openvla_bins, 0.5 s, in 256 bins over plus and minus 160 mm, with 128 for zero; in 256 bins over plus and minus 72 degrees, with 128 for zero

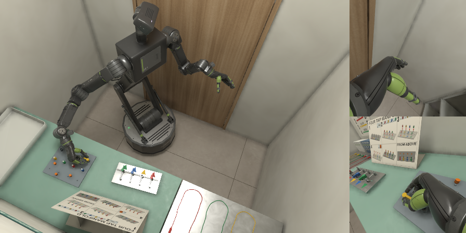R -541 261 1565, 70 42 57, -10 85 -51, 6, tips 15 32 123, 16 61 124, 7 44 74, -10 40 66, -21 39 59. L 337 -182 1691, 32 95 3, -89 32 -32, 96, tips 15 12 123, 21 -106 124, 4 -106 125, -13 -107 122, -28 -104 102. Base. Camera 1542, 3 -50 -86

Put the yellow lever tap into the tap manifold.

130 129 130 128 128 128 35 128 124 129 127 133 129 128 128 128 128 128 128 128 128 128 128 128 128 128 128 128 255 128 128 128 128 128 128 128 128 128 128 128 128 128 128 128 128 128 128
